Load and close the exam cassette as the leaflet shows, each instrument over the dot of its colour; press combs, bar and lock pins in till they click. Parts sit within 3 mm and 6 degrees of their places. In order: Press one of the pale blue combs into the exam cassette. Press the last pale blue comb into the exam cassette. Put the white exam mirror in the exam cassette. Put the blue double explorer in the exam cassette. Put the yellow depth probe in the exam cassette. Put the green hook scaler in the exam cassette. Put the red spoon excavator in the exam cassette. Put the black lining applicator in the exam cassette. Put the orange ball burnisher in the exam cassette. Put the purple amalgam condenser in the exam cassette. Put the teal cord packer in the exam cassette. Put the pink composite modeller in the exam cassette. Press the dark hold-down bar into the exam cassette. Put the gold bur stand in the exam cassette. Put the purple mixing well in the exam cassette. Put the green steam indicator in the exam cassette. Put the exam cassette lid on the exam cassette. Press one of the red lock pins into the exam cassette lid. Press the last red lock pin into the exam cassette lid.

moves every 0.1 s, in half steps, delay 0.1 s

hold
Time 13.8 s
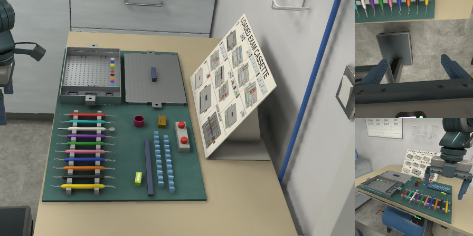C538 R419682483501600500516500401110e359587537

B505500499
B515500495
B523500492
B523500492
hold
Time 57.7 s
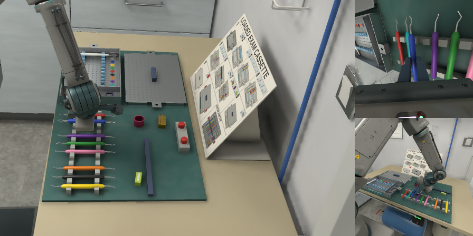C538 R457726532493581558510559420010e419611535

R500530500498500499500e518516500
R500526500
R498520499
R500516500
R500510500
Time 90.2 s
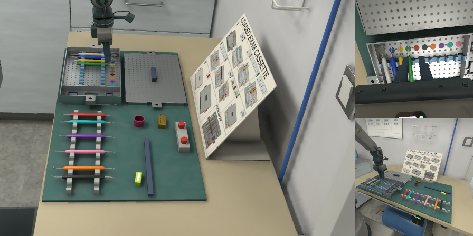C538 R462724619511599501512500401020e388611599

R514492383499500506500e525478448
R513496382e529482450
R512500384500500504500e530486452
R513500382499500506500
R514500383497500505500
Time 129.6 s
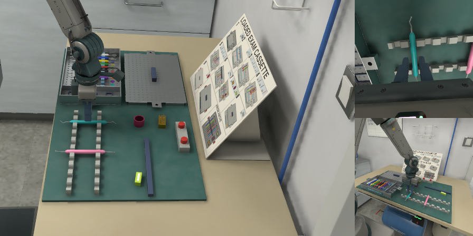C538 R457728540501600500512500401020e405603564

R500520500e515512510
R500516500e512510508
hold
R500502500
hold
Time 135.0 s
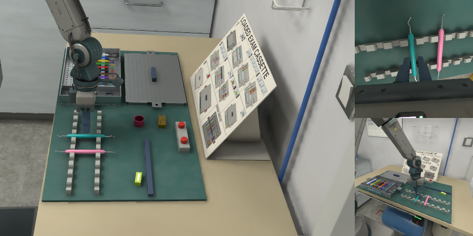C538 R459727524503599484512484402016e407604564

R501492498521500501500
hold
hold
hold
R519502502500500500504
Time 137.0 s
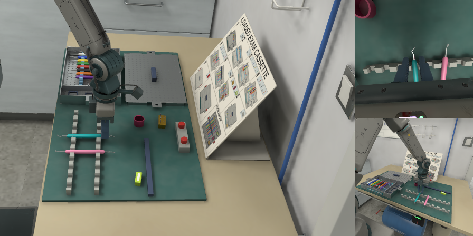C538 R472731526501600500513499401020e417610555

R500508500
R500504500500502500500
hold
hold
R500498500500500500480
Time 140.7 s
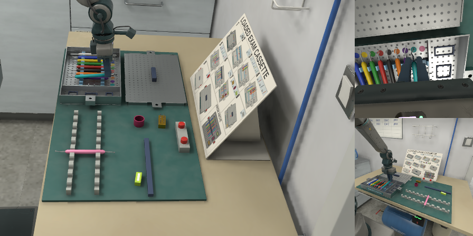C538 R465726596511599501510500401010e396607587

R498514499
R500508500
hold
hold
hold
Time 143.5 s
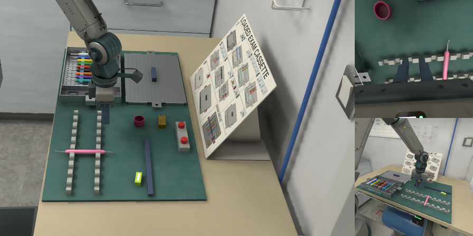C538 R472721528503600500512500401020e410604557

R509510422
R508514433499500502500
R504518451e525520481
R502520468
R501514485
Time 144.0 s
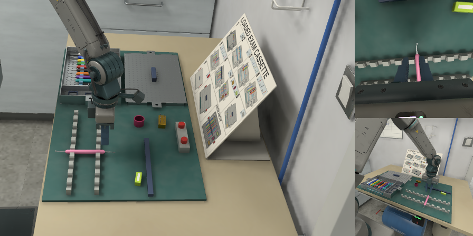C538 R474724511501600500512500401020e417609548

R501506494
R500500500500500500500
hold
R502502501
R500512500
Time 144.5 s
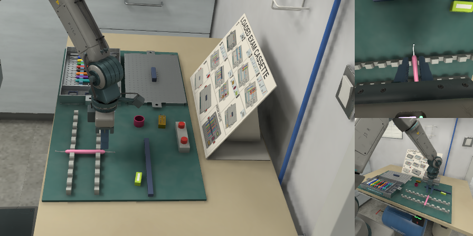C538 R474726509501600499512499401020e419610547

R500524500
R500528500
R500526500
R500520500
R498516499
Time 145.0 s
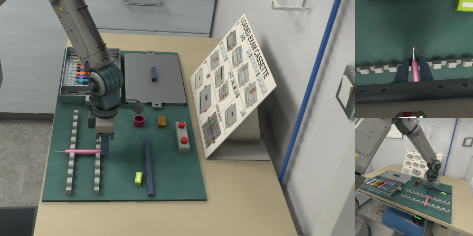C538 R474732509501600499512499401020e421612546

hold
hold
hold
R499500502500500500480
hold
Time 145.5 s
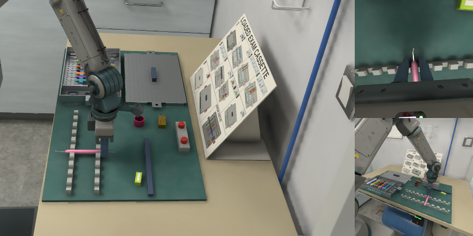C538 R474733509501600499512499401018e422613546

hold
hold
R500496500
R501472503
R500446509
R496434540501500498500
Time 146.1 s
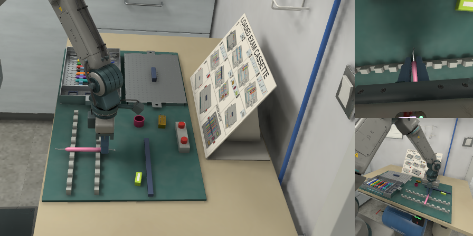C538 R474730510501600499512499401010e421612546

R492440576502500496500
R489460601500500496500
R485478613500500496500e454476553
R486492617500500496500e460482554
R487498618502500496500e465486550
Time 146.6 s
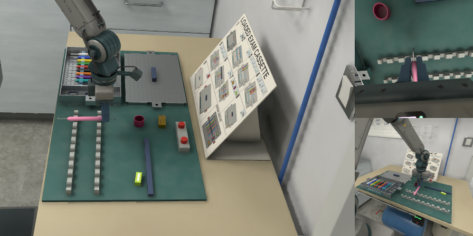C538 R472719529505600500512499401010e408603556

R487500618502500496500
R486500617502500496500
R487500618501500494500
R486500616
R488500612502498496500
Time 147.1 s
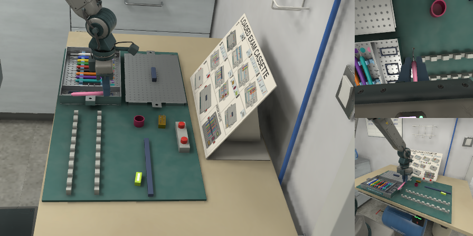C538 R468719562509600501512499401010e400601568

R489502606502498496500
R489506592502500496500
R489510577502500496500
R495514557e492512536
R496516540501500498500e496514531
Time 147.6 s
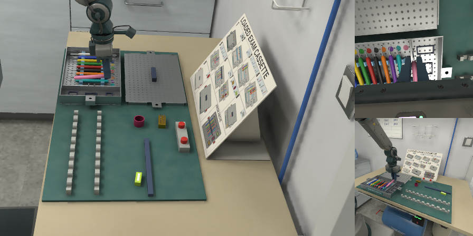C538 R466720587512599502513500401010e395602578

R498512523e498508517
Re501502503
hold
hold
hold
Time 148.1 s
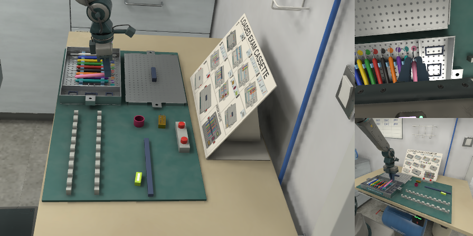C538 R465722591513599502513500401010e395604582

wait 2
R499514497
R499528497
R501534498
R500528500500502500500
R500520500
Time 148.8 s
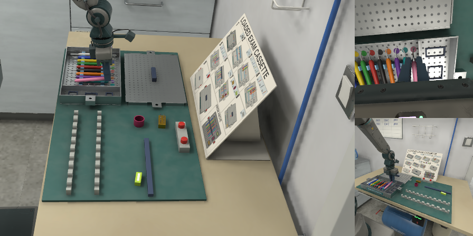C538 R465726590513599502513500401010e397606583

R500514500
hold
hold
R500500500
hold
R500500500500500500510
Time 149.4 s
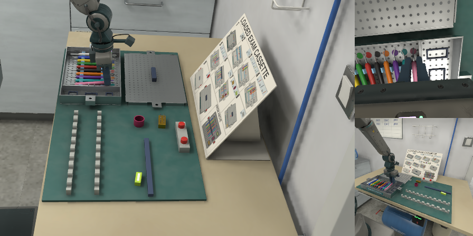C538 R465730590513599502512500401010e399607584

hold
hold
hold
R501496498
R503476493498496499500
R508456484498492499500
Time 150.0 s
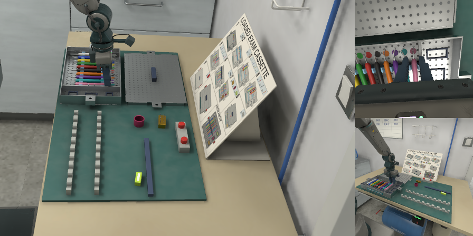C538 R465730590513599502512500401020e399607584

R516456461499482502500
R527472440498470504500
R535486428498462504500
R536492426496460503500
R534496425497460501500
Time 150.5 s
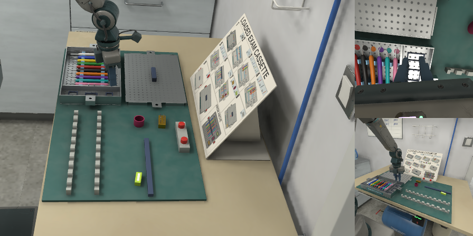C538 R471721577511599503535499406020e400603575

R534500425497460501500
R535500423497462501500
R535500423496462503500
R534500425498462504500
R534500425499460502500e532514462
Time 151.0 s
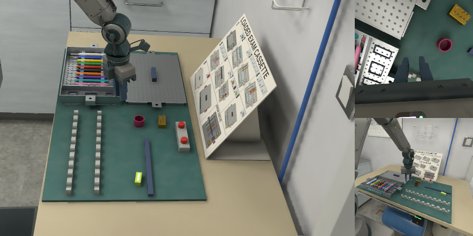C538 R480721558508600503565497424020e409605563

R534500425497460501500e531514464
R534500425497460501500
R534500425497462501500
R535500423497462501500
R534500425497462501500
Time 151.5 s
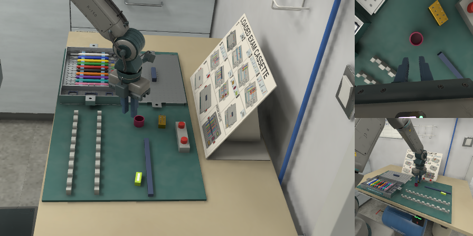C538 R489721538505600503587497451020e417609552

R534500425496462503500
R535500423497460501500
R535502423497460501500
R535504423497462501500
R536504426497462501500
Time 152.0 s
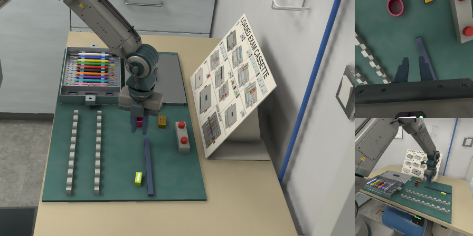C538 R497721518502600501599498485020e424615539

R531508431497464501500
R528512438497468501500e525536467
R521520452497478501500
R516522468498488499500
R508514484
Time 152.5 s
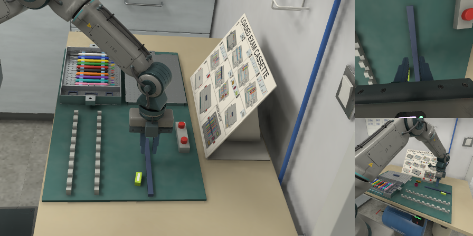C538 R504725503500600499599500512020e431624529

hold
hold
R499500502
R500502500500500500508
R500516500
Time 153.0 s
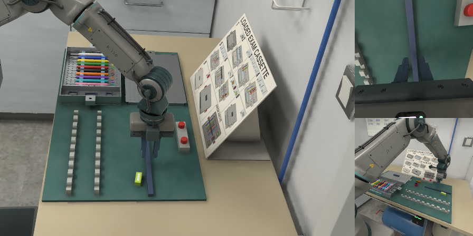C538 R505726502501600499599499513021e432626528

R500532500
R500538500
R500532500
R500526500
R500520500
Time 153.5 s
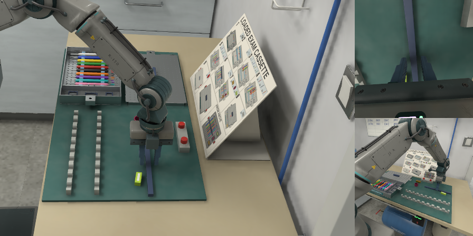C538 R505733502501600499599499513028e434629527

R498512499
hold
hold
hold
R500500500500500500472
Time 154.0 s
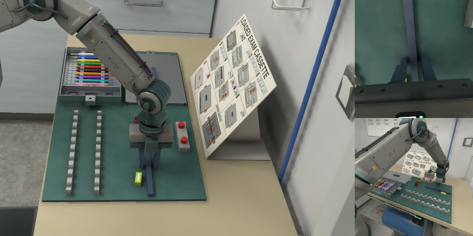C538 R505735502501600499599499513028e434630527

hold
hold
hold
R500496500
R500472500
R498446504
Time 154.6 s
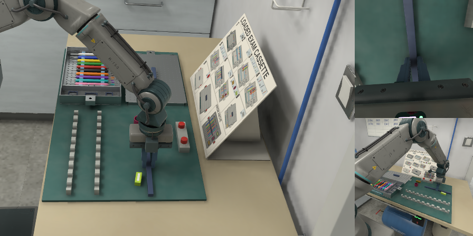C538 R505735502501600499599499513013e434630527

R488432525501500503500
R474438554
R461458581
R449478596498500504500
R447492601e467458559
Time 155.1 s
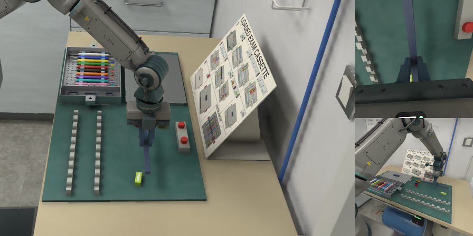C538 R501722509500600500599500513013e427619533

R448496604500500504500e467464559
R446498603
R446500603500500504500
R446500603
R448498604
